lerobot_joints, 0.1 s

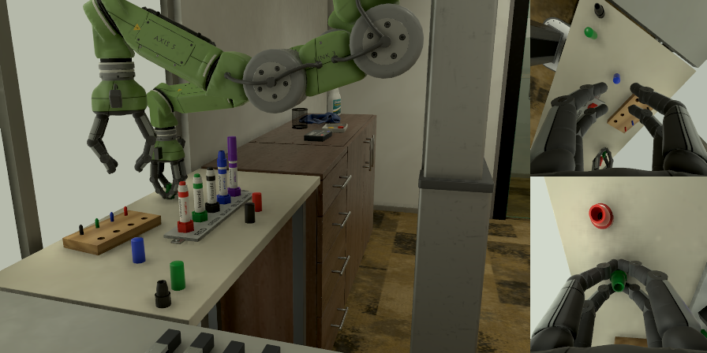R joints -1 20 43 20 149 100 -30, 604 -190 19, 0 0 -100, -100 0 0, 0, tips 19 -6 147, 18 5 147, -18 5 147, -18 -5 147. L joints 3 -33 92 57 69 -158 -84, 445 219 204, 0 0 -100, 87 50 0, 31, tips 19 23 147, 18 -24 146, -18 -24 146, -18 24 147. Torso joints 779. Base. Camera -81 947 398, 32 -91 -25, -94 -33 -2
{"right_j1.pos": -1.0, "right_j2.pos": 19.8, "right_j3.pos": 43.1, "right_j4.pos": 20.4, "right_j5.pos": 148.9, "right_j6.pos": 100.1, "right_j7.pos": -29.9, "right_grip.pos": 0, "right_thumb_x.pos": 18.5, "right_thumb_y.pos": -6.1, "right_thumb_z.pos": 146.5, "right_index_x.pos": 18.4, "right_index_y.pos": 4.6, "right_index_z.pos": 146.8, "right_middle_x.pos": -18.4, "right_middle_y.pos": 5.5, "right_middle_z.pos": 147.1, "right_ring_x.pos": -18.4, "right_ring_y.pos": -5.2, "right_ring_z.pos": 147.1, "left_j1.pos": 3.3, "left_j2.pos": -32.5, "left_j3.pos": 92.3, "left_j4.pos": 57.1, "left_j5.pos": 69.0, "left_j6.pos": -158.5, "left_j7.pos": -84.3, "left_grip.pos": 25, "left_thumb_x.pos": 18.8, "left_thumb_y.pos": 23.5, "left_thumb_z.pos": 146.7, "left_index_x.pos": 18.4, "left_index_y.pos": -23.8, "left_index_z.pos": 146.5, "left_middle_x.pos": -18.4, "left_middle_y.pos": -23.8, "left_middle_z.pos": 146.4, "left_ring_x.pos": -18.4, "left_ring_y.pos": 23.8, "left_ring_z.pos": 146.5, "t1.pos": 779.4, "forward.pos": 0.0, "left.pos": 0.0, "turn_left.pos": 0.0}

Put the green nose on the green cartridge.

{"right_j1.pos": -1.0, "right_j2.pos": 19.6, "right_j3.pos": 43.7, "right_j4.pos": 20.5, "right_j5.pos": 148.6, "right_j6.pos": 100.7, "right_j7.pos": -30.1, "right_grip.pos": 0, "right_thumb_x.pos": 18.4, "right_thumb_y.pos": 5.9, "right_thumb_z.pos": 140.9, "right_index_x.pos": 18.4, "right_index_y.pos": -13.4, "right_index_z.pos": 138.0, "right_middle_x.pos": -18.4, "right_middle_y.pos": -12.7, "right_middle_z.pos": 137.5, "right_ring_x.pos": -18.4, "right_ring_y.pos": 12.9, "right_ring_z.pos": 137.5, "left_j1.pos": 3.3, "left_j2.pos": -32.5, "left_j3.pos": 92.3, "left_j4.pos": 57.2, "left_j5.pos": 69.0, "left_j6.pos": -158.5, "left_j7.pos": -84.3, "left_grip.pos": 25, "left_thumb_x.pos": 18.8, "left_thumb_y.pos": 24.2, "left_thumb_z.pos": 146.1, "left_index_x.pos": 18.4, "left_index_y.pos": -24.6, "left_index_z.pos": 146.3, "left_middle_x.pos": -18.4, "left_middle_y.pos": -23.7, "left_middle_z.pos": 146.5, "left_ring_x.pos": -18.4, "left_ring_y.pos": 23.6, "left_ring_z.pos": 146.6, "t1.pos": 779.5, "forward.pos": 0.2, "left.pos": -0.1, "turn_left.pos": 0.0}
